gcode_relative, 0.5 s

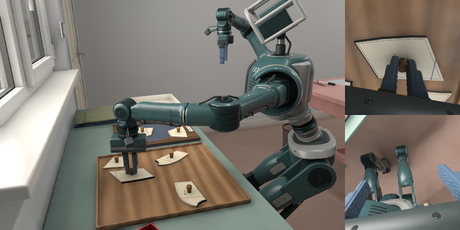R 281 -178 294, 0 0 -100, 0 -100 0, 110. L 492 502 28, 1 0 -100, 97 25 1, 14. Base. Camera 90 1295 495, 29 -91 -31, -96 -29 -5

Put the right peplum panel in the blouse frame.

T2 G91 G1 X0.1 Y-45.4 Z45.5 A0.0 B-0.1 C7.1 S0.4
